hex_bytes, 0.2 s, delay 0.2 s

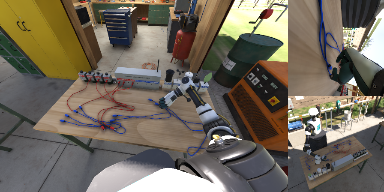R 122 602 454, -67 66 34, -45 0 -89, 10, tips 18 29 107, 18 65 108, 6 43 74, -10 40 66, -21 39 60. Base. Head -22 48. Camera 635, 0 75 66, 100 0 0

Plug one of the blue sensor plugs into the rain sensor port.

8467F688B7EA8017EEE52800800800800800800800800800800800800800800800800800800800800
